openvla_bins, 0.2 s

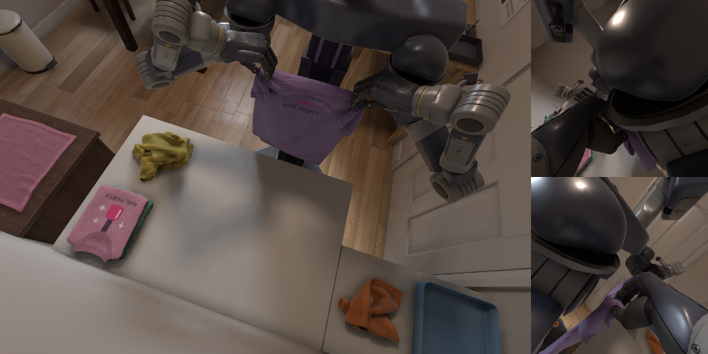R -9 -273 630, 31 34 89, 94 -24 -24, 1, tips 17 41 123, 21 58 125, 4 57 124, -12 53 122, -27 55 109. L 244 -190 613, -34 12 93, 63 76 13, 2, tips 16 -40 122, 21 -57 125, 4 -58 124, -12 -54 122, -28 -56 109. Base. Camera 1615, 7 -41 -91

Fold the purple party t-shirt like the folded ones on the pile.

126 139 151 128 124 130 0 128 128 128 128 128 128 128 128 128 128 128 128 128 128 128 126 138 151 124 130 127 1 128 128 128 128 128 128 128 128 128 128 128 128 128 128 128 128 128 128
